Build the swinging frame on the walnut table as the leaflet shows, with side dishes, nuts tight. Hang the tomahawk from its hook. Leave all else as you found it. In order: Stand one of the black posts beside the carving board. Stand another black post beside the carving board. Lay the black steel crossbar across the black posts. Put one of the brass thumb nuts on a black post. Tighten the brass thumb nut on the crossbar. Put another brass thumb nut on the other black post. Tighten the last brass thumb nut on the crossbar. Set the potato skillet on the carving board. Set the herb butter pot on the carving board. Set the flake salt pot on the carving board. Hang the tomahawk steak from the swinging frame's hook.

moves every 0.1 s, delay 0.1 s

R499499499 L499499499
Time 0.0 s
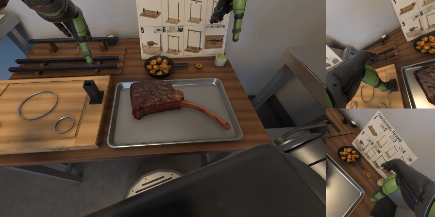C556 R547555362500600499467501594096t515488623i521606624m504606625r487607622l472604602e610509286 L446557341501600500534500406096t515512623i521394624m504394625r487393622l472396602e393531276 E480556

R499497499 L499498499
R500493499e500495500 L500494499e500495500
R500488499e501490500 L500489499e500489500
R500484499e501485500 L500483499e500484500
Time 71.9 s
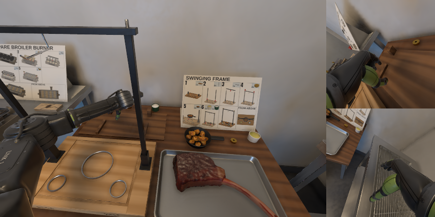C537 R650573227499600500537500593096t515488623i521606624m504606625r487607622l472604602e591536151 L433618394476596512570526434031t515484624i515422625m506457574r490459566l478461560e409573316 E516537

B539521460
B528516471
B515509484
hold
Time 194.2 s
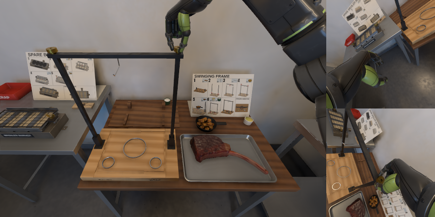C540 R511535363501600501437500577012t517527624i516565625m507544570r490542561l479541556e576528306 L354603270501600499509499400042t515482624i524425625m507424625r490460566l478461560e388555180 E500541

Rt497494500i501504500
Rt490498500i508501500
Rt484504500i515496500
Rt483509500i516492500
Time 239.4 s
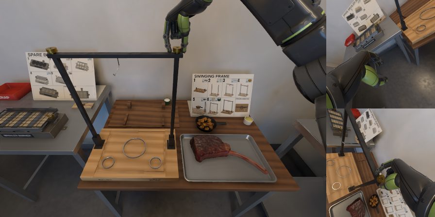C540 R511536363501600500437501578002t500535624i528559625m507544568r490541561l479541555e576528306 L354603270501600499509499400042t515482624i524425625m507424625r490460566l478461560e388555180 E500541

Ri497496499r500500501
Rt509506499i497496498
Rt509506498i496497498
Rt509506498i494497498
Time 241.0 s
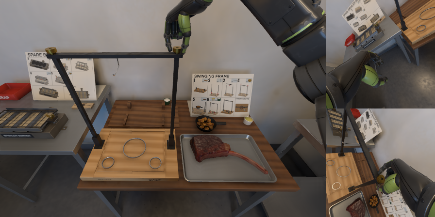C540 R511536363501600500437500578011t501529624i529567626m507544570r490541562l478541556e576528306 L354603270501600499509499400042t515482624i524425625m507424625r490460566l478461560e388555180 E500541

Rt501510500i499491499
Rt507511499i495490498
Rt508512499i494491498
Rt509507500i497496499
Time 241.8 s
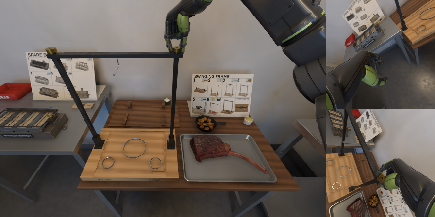C540 R511536363501600500437501578003t505534625i525560625m507544570r490541562l478541556e576528306 L354603270501600499509499400042t515482624i524425625m507424625r490460566l478461560e388555180 E500541

Rt510507497i494496498
Rt509508497i495495498
Rt507508498i495494499
Rt504507498
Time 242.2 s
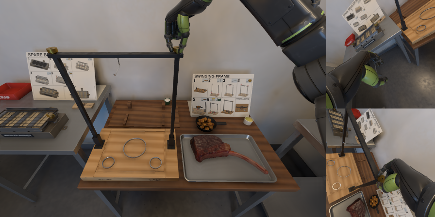C540 R510536363501600500437500578004t515535623i518563625m507544570r490541562l478541556e576528306 L354603270501600499509499400042t515482624i524425625m507424625r490460566l478461560e388555180 E500541

Rt499493501i497506501
Rt498489501i499509500
Rt496490501i501509500
Rt492495500i506504500
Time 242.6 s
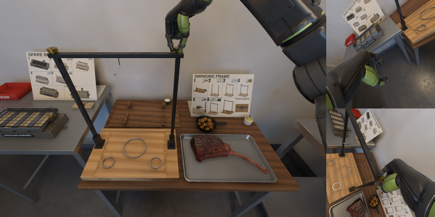C540 R511535363501600501437500578013t516529624i515569626m507544570r490541562l478541556e576528306 L354603270501600499509499400042t515482624i524425625m507424625r490460566l478461560e388555180 E500541

Rt487502500i512498500
Rt485506500i514493500
Rt490508500i510492500
Rt498509500i503492499
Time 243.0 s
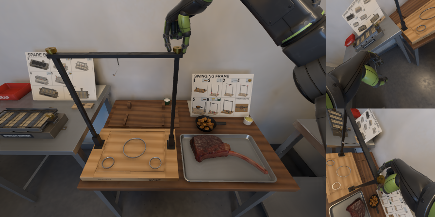C540 R511536363501600500437500578011t500529624i529566626m507544570r490541562l478541556e576528306 L354603270501600499509499400042t515482624i524425625m507424625r490460566l478461560e388555180 E500541

Rt505511499i496490498
Rt508513499i494490498
Rt508508500i495494499
Rt508506499i497497499
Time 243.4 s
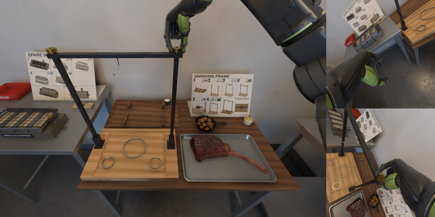C540 R511535363501600500437500578000t502535625i527557625m507544570r490541562l478541556e576528306 L354603270501600499509499400042t515482624i524425625m507424625r490460566l478461560e387555180 E500541

R500500500i496498499
Rt509506498i496498498
Rt509507497i495498498
Rt510507497i494497498
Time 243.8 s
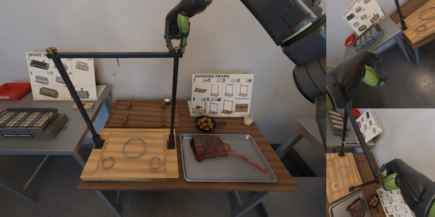C540 R511535363501600501437500578004t506533625i524560625m507544570r490541562l478541556e576528306 L354603270501600499509499400042t515482624i524425625m507424625r490460566l478461560e388555180 E500541

Rt509507497i494496498
Rt508508498i495495499
Rt506507498
Rt500494501i497505501
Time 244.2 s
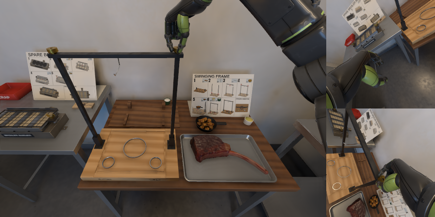C540 R510536363501600500437500577002t517536623i517562625m507544570r490541562l478541556e576528306 L354603270501600499509499400042t515482624i524425625m507424625r490460566l478461560e388555180 E500541

Rt499490501i498508501
Rt498490501i499509501
Rt494494500i503505500
Rt489500500i510499500
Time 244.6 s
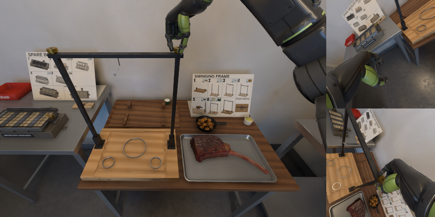C540 R511536363501600501437500578016t515527624i515570626m507544570r490541562l478541556e576528306 L354603270501600499509499400042t515482624i524425625m507424625r490460566l478461560e388555180 E500541

Rt485505500i514495500
Rt487508500i513493500
Rt494508500i505492499
Rt502510499i498491498
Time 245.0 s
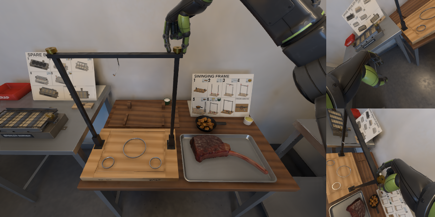C540 R511536363501600500437501578009t499531625i531565626m507544570r490541562l478541556e576528306 L354603270501600499509499400042t515482624i524425625m507424625r490460566l478461560e388555180 E500541

Rt508512499i494489498
Rt510509500i495493499
Rt508507499
Rt508506499i497497499
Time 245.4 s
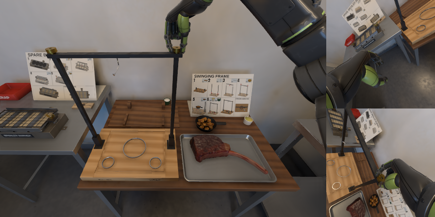C540 R511536363501600500437500578001t502535625i527558625m507544570r490541562l478541556e576528306 L354603270501600499509499400042t515482624i524425625m507424625r490460566l478461560e388555180 E500541

Rt508506498i496497498
Rt509506498i495497498
Rt510507498i494497498
Rt510508497i494496498
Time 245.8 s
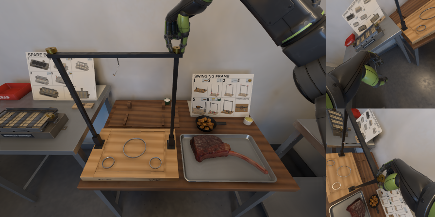C540 R511536363501600500437500578005t507533625i523561625m507544570r490541562l478541556e576528306 L354603270501600499509499400042t515482624i524425625m507424625r490460566l478461560e388555180 E500541

Rt509508497i494495498
Rt507508497
Rt501496500i496503500
Rt499492501i498506501
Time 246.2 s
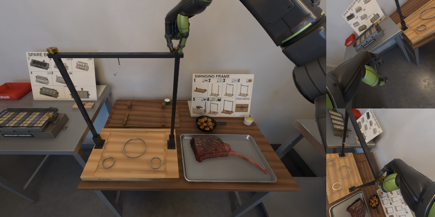C540 R510536363501600500437500577003t517536623i516563625m507544570r490541562l478541556e576528306 L354603270501600499509499400042t515482624i524425625m507424625r490460566l478461560e388555180 E500541

Rt499490501i499508500
Rt497494500i502506500
Rt491498500i508501500
Rt486503500i513496500
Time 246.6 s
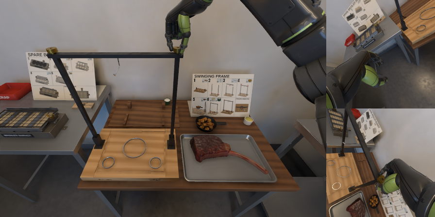C540 R511536363501600500437500578017t514526624i517571626m507544570r490541562l478541556e576528306 L354602270501600499509499400042t515482624i524425625m507424625r490460566l478461560e388555180 E500541

Rt485507500i513493500
Rt491508500i508492500
Rt499509500i501492499
Rt507511499i496490498
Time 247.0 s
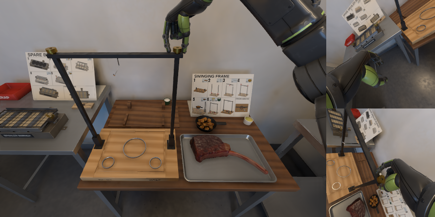C540 R511536363501600500437501578007t498532624i531564626m507544570r490541562l478541556e576528306 L354603270501600499509499400042t515482624i524425625m507424625r490460566l478461560e388555180 E500541

Rt509512499i494490498
Rt509508500i496495499
Rt507506499i496496499
Rt508506498i496497498
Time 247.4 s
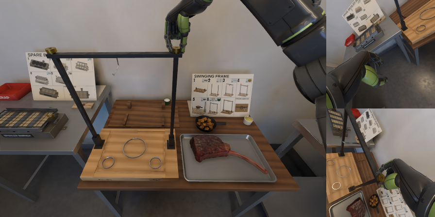C540 R511536363501600501437500578001t502535625i527558625m507544570r490541562l478541556e576528306 L354603270501600499509499400042t515482624i524425625m507424625r490460566l478461560e388555180 E500541

Rt509506498i495497498
Rt510506498i495497498
Rt510507497i494497498
Rt510508497i495496498
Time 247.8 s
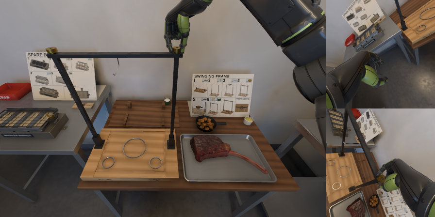C540 R511536363501600500437500578005t508533625i522561625m507544570r490541562l478541556e576528306 L354603270501600499509499400042t515482624i524425625m507424625r490460566l478461560e388555180 E500541

Rt508508497i495494498
Rt506507498
Rt499493501i497505501
Rt498489501i498509501
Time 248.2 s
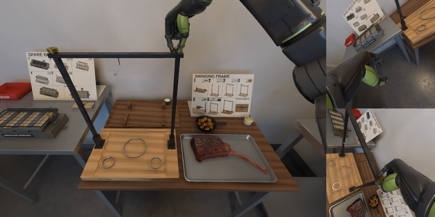C540 R510536363501600500437500577002t518537623i516562625m507544570r490541562l478541556e576528306 L354603270501600499509499400042t515482624i524425625m507424625r490460566l478461560e388555180 E500541

Rt497490501i500509501
Rt493495500i505504500
Rt487501500i511498500
Rt485506500i514494500
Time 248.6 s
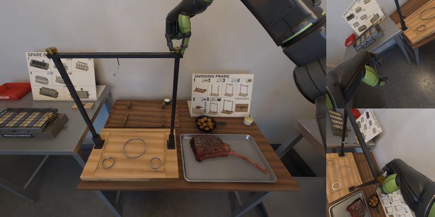C540 R511536363501600500437500578017t512526624i519571626m507544570r490541562l478541556e576528306 L354602270501600499509499400042t515482624i524425625m507424625r490460566l478461560e388555180 E500541

Rt489508500i511492500
Rt496509500i504492499
Rt504510499i497491498
Rt508512499i494490498
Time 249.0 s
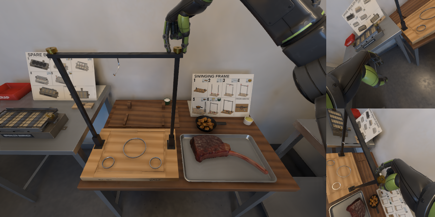C540 R511536363501600500437501578006t499532625i531562625m507544570r490541562l478541556e576528306 L354603270501600499509499400042t515482624i524425625m507424625r490460566l478461560e388555180 E500541

Rt509509500i495493499
Rt507507499i497497499
Rt508506499i497497499
Rt508506498i496498498
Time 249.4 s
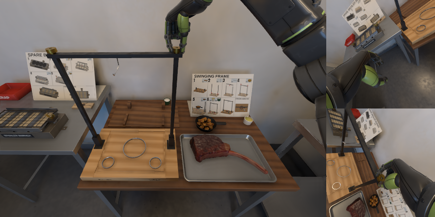C540 R511535363501600501437500578002t503535625i526558625m507544570r490541562l478541556e576528306 L354603270501600499509499400042t515482624i524425625m507424625r490460566l478461560e388555180 E500541

Rt509506497i495498498
Rt509507497i494497498
Rt509507497i494496498
Rt509508498i495495499
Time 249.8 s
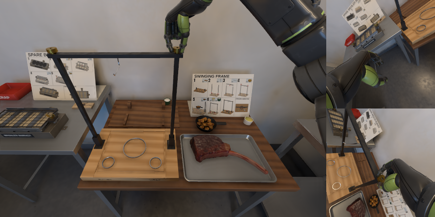C540 R511536363501600500437500578006t510533624i521562625m507544570r490541562l478541556e576528306 L354603270501600499509499400042t515482624i524425625m507424625r490460566l478461560e388555180 E500541

Ri496494499
Rt501495501i497504501
Rt498490501i498508501
R505500501t498489501i499509500
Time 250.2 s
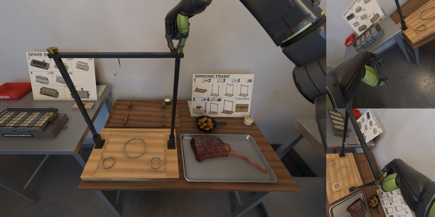C540 R510536363501600501437500577005t517534624i516564626m507544570r490541562l478541556e576528306 L355603270501600499509499400042t515482624i524425625m507424625r490460566l478461560e388555180 E500541

Rt495494500i502506500
Rt490499500i509500500
Rt486505500i514496500
Rt486507500i513493500
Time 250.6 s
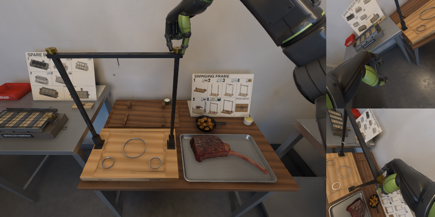C541 R511536363501600500437500578016t508526624i521570626m507544570r490541562l478541556e576528306 L354603270501600499509499400042t515482624i524425625m507424625r490460566l478461560e388555180 E500541

Rt493508500i507492500
Rt501510500i499491499
Rt507512499i494489498
Rt508512498i494490497
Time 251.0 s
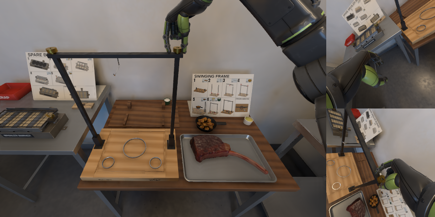C540 R511536363501600500437501578004t500534625i529560626m507544570r490541562l478541556e576528306 L354603270501600499509499400042t515482624i524425625m507424625r490460566l478461560e388555180 E500541

Rt509507499i497496499
Ri497497499
Rt509506499i496498499
Rt509506498i495498498
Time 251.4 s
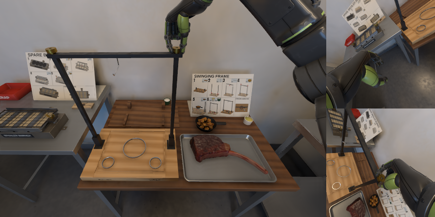C540 R511536363501600500437500578003t503534625i526558625m507544570r490541562l478541556e576528306 L354603270501600499509499400042t515482624i524425625m507424625r490460566l478461560e388555180 E500541

Rt510507498i495497498
Rt510507497i495496498
Rt509508497i494495498
Rt508508497
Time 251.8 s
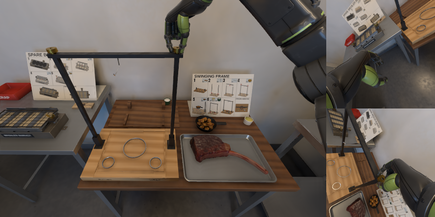C540 R511536363501600500437500578006t512533625i520563625m507544570r490541562l478541556e576528306 L354603270501600499509499400042t515482624i524425625m507424625r490460566l478461560e388555180 E500541

Ri497494498
Rt499492501i498506501
Rt497489501i498509501
Rt496489501i500509501
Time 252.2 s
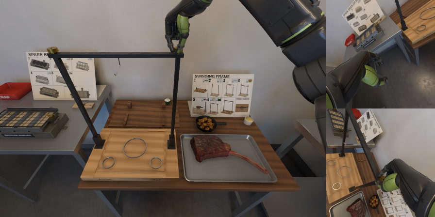C540 R511536363501600500437500577006t517533624i516564625m507544570r490541562l478541556e577528306 L355603270501600499509499400042t515482624i524425625m507424625r490460566l478461560e388555180 E500541

Rt492496500i506504500
Rt487502500i512497500
Rt485507500i514493500
Rt490508500i510492499
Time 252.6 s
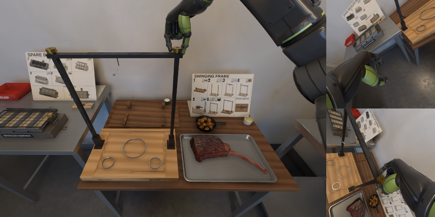C541 R511536363501600500437500578014t505527624i525569626m507544570r490541562l478541556e576528306 L354603270501600499509499400042t515482624i524425625m507424625r490460566l478461560e388555180 E500541

Rt498509500i503492499
Rt505511499i496491498
Rt508512499i494490498
Rt508508500i495494499
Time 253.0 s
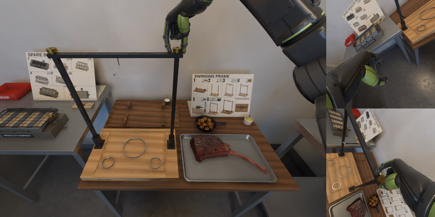C540 R511536363501600500437501578002t501535625i528558625m507544570r490541562l478541556e576528306 L354603270501600499509499400042t515482624i524425625m507424625r490460566l478461560e388555180 E500541

Rt508506499i497497499
Ri496498499
Rt509506498i496498498
Rt509507497i495497498
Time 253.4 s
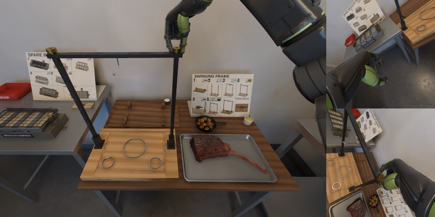C540 R511536363501600501437500578003t504534625i525559625m507544570r490541562l478541556e576528306 L354603270501600499509499400042t515482624i524425625m507424625r490460566l478461560e388555180 E500541

Rt510507497i495497498
Rt509508497i494496498
Rt509508497i495495498
Ri496493499
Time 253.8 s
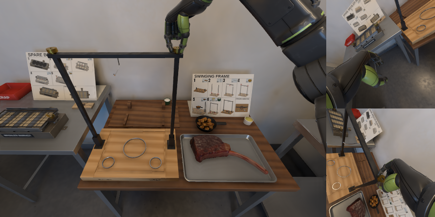C540 R510536363501600500437500578006t514533624i518564625m507544570r490541562l478541556e576528306 L354603270501600499509499400042t515482624i524425625m507424625r490460566l478461560e388555180 E500541

Rt502496500i497503500
Rt498491501i498507500
Rt497490501i499508500
Rt494494501i504504501
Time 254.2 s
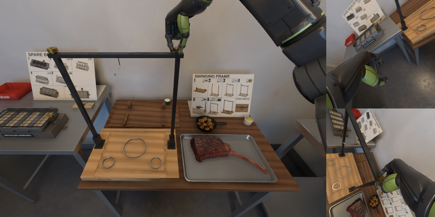C540 R511536363501600501437500578012t516529624i515569625m507544570r490541562l478541556e576528306 L354603270501600499509499400042t515482624i524425625m507424625r490460566l478461560e388555180 E500541

Rt488500500i510499500
Rt485505500i514494500
Rt487508500i512493500
Rt495509500i506492500
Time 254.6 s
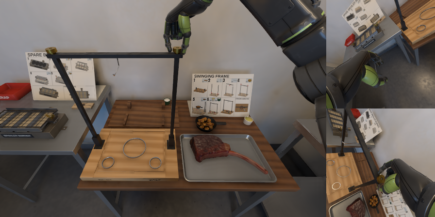C540 R511536363501600500437500578013t502529624i528568626m507544570r490541562l478541556e576528306 L354603270501600499509499400042t515482624i524425625m507424625r490460566l478461560e388555180 E500541

Rt503510500i499491499
Rt508512499i494489498
Rt509509499
Rt508507499i496496499
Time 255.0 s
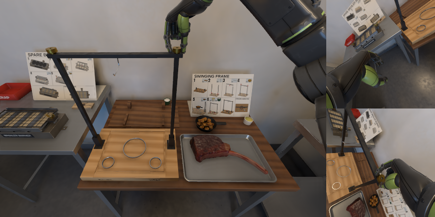C540 R511536363501600500437500578000t502536625i528558625m507544570r490541562l478541556e576528306 L354603270501600499509499400042t515482624i524425625m507424625r490460566l478461560e388555180 E500541

Rt508506499
Rt508506498i496497498
Rt509506498i495498498
Rt510506498i494498498
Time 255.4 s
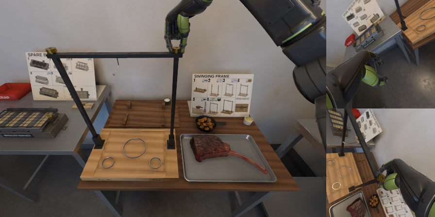C540 R511536363501600500437501578004t506534625i524560625m507544570r490541562l478541556e576528306 L354603270501600499509499400042t515482624i524425625m507424625r490460566l478461560e388555180 E500541

Rt510507497i494497498
Rt508507497i494495498
Rt506507497
Rt500494501i496504501
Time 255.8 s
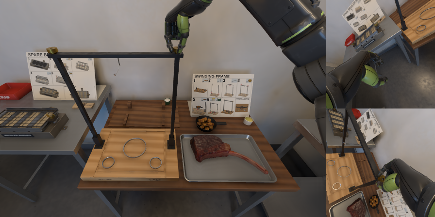C540 R510536363501600500437501577002t516536623i518562625m507544570r490541562l478541556e576528306 L354603270501600499509499400042t515482624i524425625m507424625r490460566l478461560e388555180 E500541

Rt499491501i498508501
Rt498489501i498510501
Rt497493500i502506500
Rt491498500i508501500
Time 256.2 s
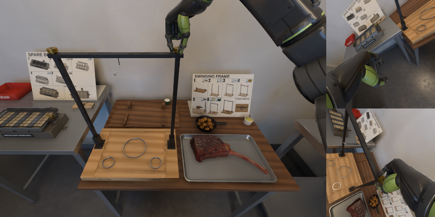C540 R511536363501600501437500578015t515527624i515570626m507544570r490541562l478541556e576528306 L354603270501600499509499400042t515482624i524425625m507424625r490460566l478461560e388555180 E500541

Rt486504500i513496500
Rt485507500i513493500
Rt491508500i508492499
Rt500509500i501492499
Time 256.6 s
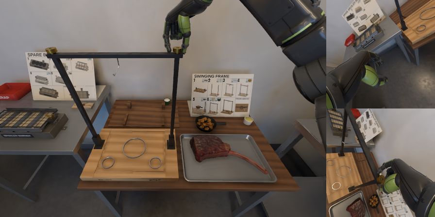C540 R511536363501600500437501578010t500530624i530566626m507544570r490541562l478541556e576528306 L354603270501600499509499400042t515482624i524425625m507424625r490460566l478461560e388555180 E500541

Rt507511499i496490498
Rt508512499i494490498
Rt508508500i496495499
Rt508506499i497497499
